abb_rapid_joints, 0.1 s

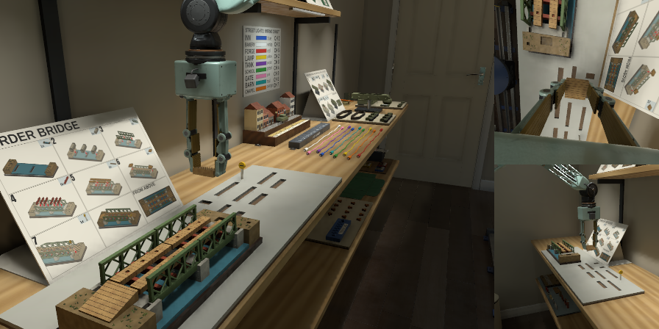R joints -13 53 67 -1 58 -76, 986 218 152, 2 -1 -100, 100 -1 2, 57. Torso joints 163. Camera 490 1019 430, 42 -86 -29, -90 -44 0
MoveAbsJ [-13.1,53.4,67.5,-0.7,58.2,-75.8], vmax, fine, tool0;
g_MoveTo 56.8;
Set_torso [163.4];

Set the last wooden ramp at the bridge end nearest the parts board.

MoveAbsJ [-16.2,51.4,71.5,-0.2,57.2,-73.0], vmax, fine, tool0;
g_MoveTo 52.2;
